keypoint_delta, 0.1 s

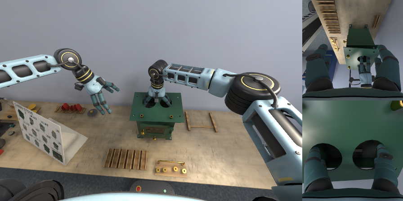R 27 488 388, -2 100 -1, -100 -2 5, 112, tips 17 -82 124, 19 66 133, -19 66 132, -19 -80 125. L -193 392 331, 37 93 -2, 7 -1 100, 112, tips 18 65 131, 19 -66 131, -19 -66 131, -19 66 131. Base. Camera 783, 0 77 64, 100 0 0

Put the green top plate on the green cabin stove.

R497500499505496500505502502t502487489i500517490m500518490r500487490 L499500500500500500500500500t500500500i500500500m500500500r500499500 B500500500
